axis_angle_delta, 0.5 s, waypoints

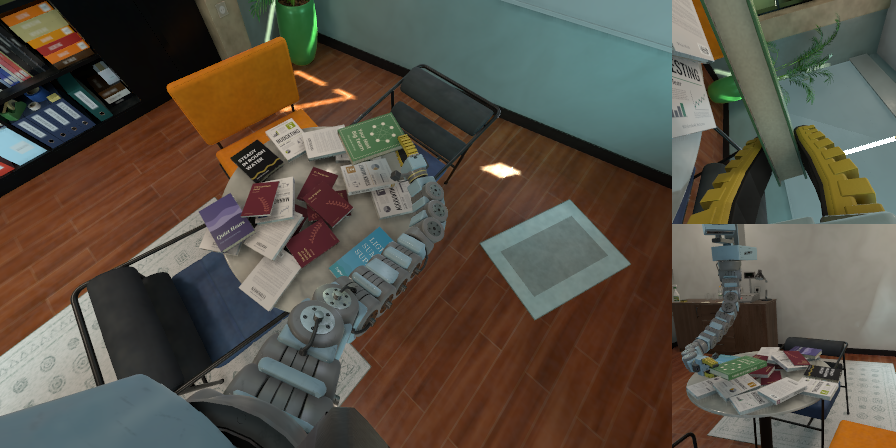R 818 273 904, 45 89 9, -4 -8 100, 22. Base. Camera 260 40 1526, 26 26 -93, 70 -71 0

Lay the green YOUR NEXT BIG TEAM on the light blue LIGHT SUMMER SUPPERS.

position: -14.8 -10.4 0.1; rotation: -0.17 0.28 -0.94 4.7; gripper: 0.6
